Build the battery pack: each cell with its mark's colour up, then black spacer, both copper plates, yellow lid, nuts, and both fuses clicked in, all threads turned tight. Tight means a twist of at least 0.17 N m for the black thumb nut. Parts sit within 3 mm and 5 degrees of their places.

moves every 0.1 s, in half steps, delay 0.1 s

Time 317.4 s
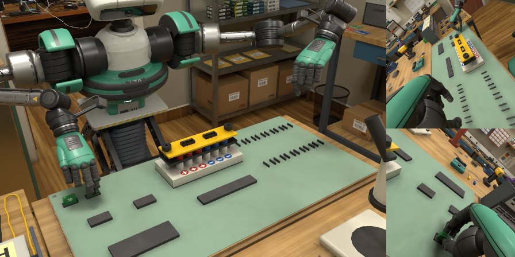C529 R441635431506599492553490416004t515537624i524556625m507556625r490540562l479539556e340590473 L575602487500600500574500567019t515477624i515430625m506457575r490460566l479461560e566587571

R538426519r500500497l500500498
R552418526l500500498e546460453 Le501500498
R557418529r500501497l500500498
R562424529
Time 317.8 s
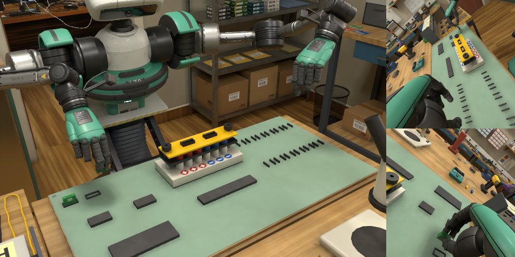C529 R450619436506600492553490416004t515537624i524556625m507556625r490540559l479539553e348583464 L576602487500600500574500567019t515477624i515430625m506457575r490460566l479461560e566588571

R570434535t502513496r500501498l500501499
R577446538
R584462542e593446461
R590478543r500501499l500501499e599450467
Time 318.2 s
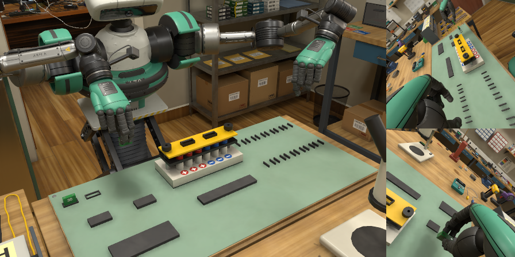C529 R466607444505600492553491416004t515537624i524556625m507556625r490541557l479540552e366572455 L575602487500600500574500567019t515477624i515430625m506457575r490460566l479461560e566588571

R592490544e603458473
R593498546e608466480
R593500546r499501499l500501499e606470488
R591500546e606474497
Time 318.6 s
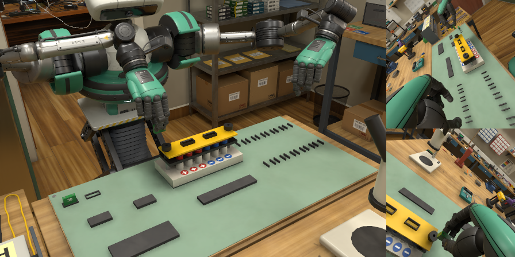C529 R486606453505600492553491416004t515537624i524556625m507556625r490542556l478541551e388564451 L575602487500600500574500567019t515477624i515430625m506457575r490460566l479461560e566588571

R592500544e602482502
R589508545e603488509 L500498500
R584520542e594494513
R570532535
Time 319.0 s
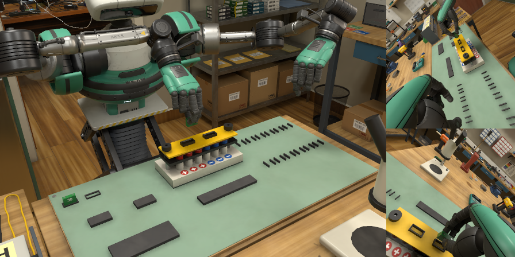C529 R505608463505600492553491416004t515537624i524556625m507556625r490543556l478542550e410561452 L576602487500600500574500567019t515477624i515430625m506457575r490460566l479461560e566588571

R550540525
R529534514501500498500
hold
hold
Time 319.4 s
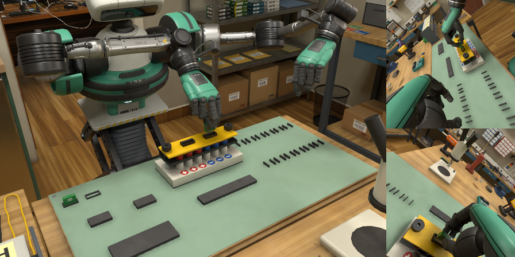C529 R512615466505600493553491416004t515537624i524556625m507556625r490543556l478542550e418563453 L576602487500600500574500567019t515477624i515430625m506457575r490460566l479461560e566588571

R498498499
hold
R500502500502500501500
R499506497505500503500
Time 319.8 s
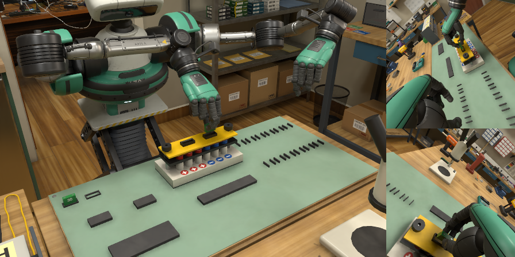C529 R512615466505600493553492416004t515537624i524556625m507556625r490543556l478542550e418563453 L576602487500600500574500567019t515477624i515430625m506457575r490460566l479461560e566588571

R499508497505500503500
R499508497
R500506500
R500504500
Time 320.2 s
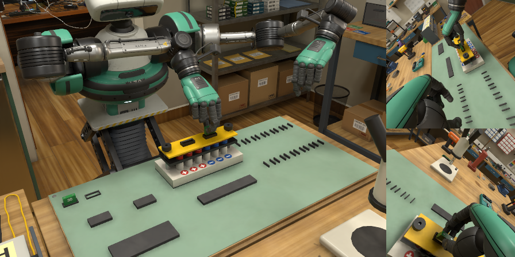C529 R512617466504600496553494415004t515537624i524556625m507556625r490543556l478542550e418565453 L576602487500600500574500567019t515477624i515430625m506457575r490460566l479461560e566588571

hold
R500502500
hold
hold
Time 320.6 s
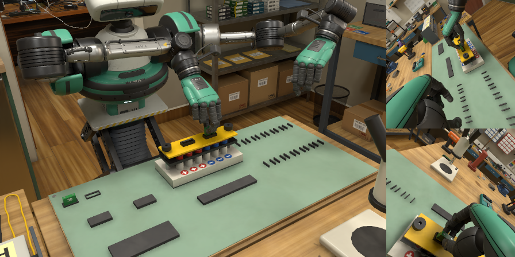C529 R512617466504600496553494415004t515537624i524556625m507556625r490543556l478542550e418565453 L576602487500600500574500567019t515477624i515430625m506457575r490460566l479461560e566588571

R499506502500502500500t502517493i498492497m499492496l501500501
R499510502t504529486i497486494m498486493r500500501
R500514500498500499500t506539478i496481491m498481489
R500518500i496480491
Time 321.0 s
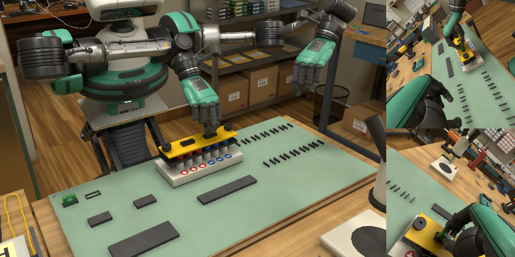C529 R512618466505600495553493415003t515538624i523556625m505556625r490543557l478542551e419565453 L576602487500600500574500567019t515477624i515430625m506457575r490460566l479461560e566588571

R500522500i497479490r500500499
R498528499
R498532499t506536479
R500532500
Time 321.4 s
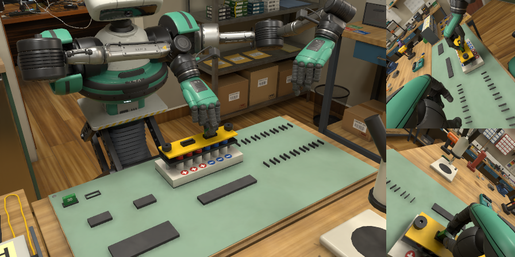C529 R512619466506600494553492415002t515539623i521556625m506556625r490543556l478542551e419566452 L575602488500600500574500567019t515477624i515430625m506457575r490460566l479461560e566588571

R501530498
R501528498e506504501
R501518498e504498502
R500506500
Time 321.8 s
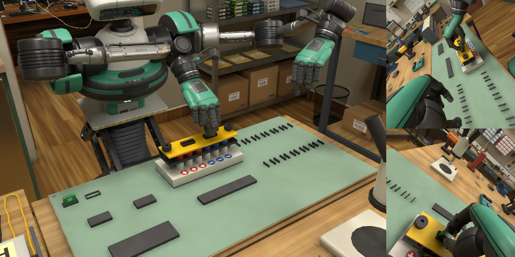C529 R512619466505600494553492415002t515539623i521556625m506556624r490542556l478542551e419565453 L575602488500600500574500567019t515477624i515430625m506457575r490460566l479461560e566587571

R500498500
R500494500
R498492499
hold
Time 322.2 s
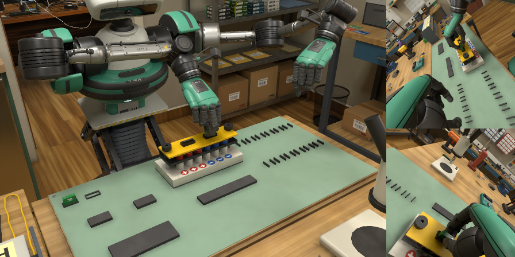C529 R512619466504600495553493415003t515538623i521556625m506556625r490542556l478542551e419565453 L576602487500600500574500567019t515477624i515430625m506457575r490460566l479461560e566587571

R500494500
hold
Rt504529486i499483493m499485492
Rt501510497i500495498m500495498
Rt500499500i500501500m501500500
Rt500499500i500501500m501501500
Rt500499500i499502500m500502500
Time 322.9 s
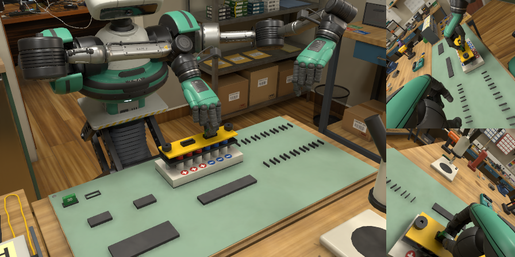C529 R512618466505600495553493415006t515536624i521557626m506557626r490542556l478542551e419565453 L576602487500600500574500567019t515477624i515430625m506457575r490460566l479461560e566587571

Rt500499499i499502499m500502499
Rt500495500i500506500m500506500r500499501l500499501
Rt500493500i502507500m500507500r500499504l500500503
Rl500498505
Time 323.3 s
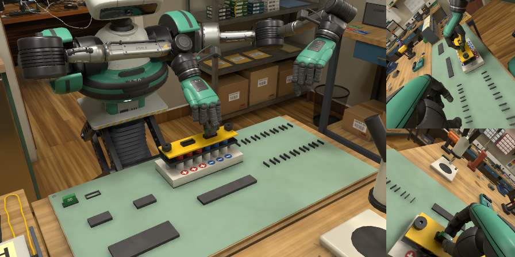C529 R512618466505600495553493415014t515533624i520562625m506561625r490542557l478541552e419565453 L576602487500600500574500567019t515477624i515430625m506457575r490460566l479461560e566587571

Ri502502500r500499507l500499503
R495498497i502500500l501498504
R471482486r500499504
R445468472t500500501i501500500r500500502l501499503
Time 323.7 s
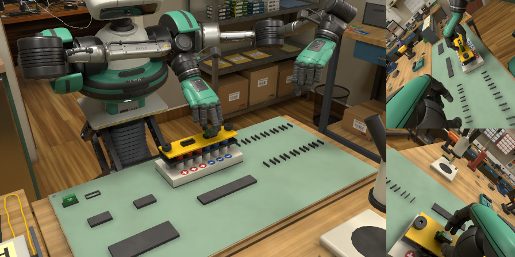C529 R511618465504600495553493415022t515528624i523565625m506565625r490540564l478539557e416564452 L576602487500600500574500567019t515477624i515430625m506457575r490460566l479461560e566587571

R418476459e409494486
R402492454r500500501
R399500452499500502500l500500501
R400500450
